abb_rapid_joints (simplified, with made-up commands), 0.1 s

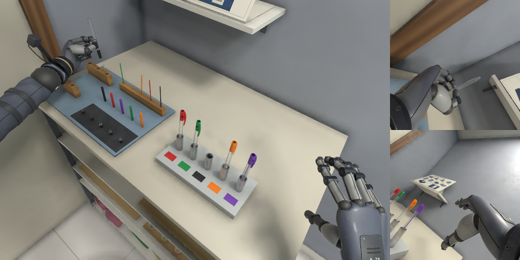R joints 11 61 -40 94 27 38 29, 541 -253 180, 67 60 -43, 32 28 90, 96, tips 15 -12 123, 21 106 124, 4 106 125, -13 107 122, -28 104 102. L joints 6 19 20 80 -24 -1 138, 623 510 168, 96 -25 12, -26 -96 11, 0, tips 18 -36 107, 19 -53 108, 6 -44 64, -10 -42 58, -22 -41 52. Torso joints 815. Base. Camera 214 -182 553, 58 38 -72, 61 -79 8
T_ROB_R: MoveAbsJ [11.3,61.3,-39.6,94.1,27.0,37.8,29.1], v10, fine, tool0;
T_ROB_R: g_MoveTo 96.0;
T_ROB_R: Set_thumb [15.0,-12.1,123.1];
T_ROB_R: Set_index [21.1,105.7,124.2];
T_ROB_R: Set_middle [4.0,106.4,125.3];
T_ROB_R: Set_ring [-12.5,106.7,121.6];
T_ROB_R: Set_little [-28.2,104.4,102.2];
T_ROB_L: MoveAbsJ [6.4,18.7,19.6,79.9,-23.8,-1.0,138.2], v10, fine, tool0;
T_ROB_L: g_MoveTo 0.0;
T_ROB_L: Set_thumb [18.1,-35.8,106.9];
T_ROB_L: Set_index [19.2,-53.4,108.3];
T_ROB_L: Set_middle [6.4,-44.5,63.9];
T_ROB_L: Set_ring [-9.7,-41.7,57.7];
T_ROB_L: Set_little [-21.6,-41.4,52.3];
Set_torso [814.9];
Set_base [0.0,0.0,0.0];

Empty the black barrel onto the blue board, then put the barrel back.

T_ROB_R: Set_thumb [14.9,-12.0,123.1];
T_ROB_R: Set_index [21.1,105.6,124.3];
T_ROB_R: Set_middle [3.9,106.3,125.3];
T_ROB_R: Set_ring [-12.6,106.7,121.6];
T_ROB_R: Set_little [-28.2,104.3,102.2];
T_ROB_L: MoveAbsJ [6.4,18.7,19.5,79.9,-23.7,-1.1,138.2], v10, fine, tool0;
T_ROB_L: g_MoveTo 0.3;
T_ROB_L: Set_thumb [19.1,-40.7,104.9];
T_ROB_L: Set_index [19.3,-49.4,105.8];
T_ROB_L: Set_ring [-9.9,-41.2,57.9];
T_ROB_L: Set_little [-21.1,-41.0,52.7];
Set_base [-0.2,0.0,0.0];
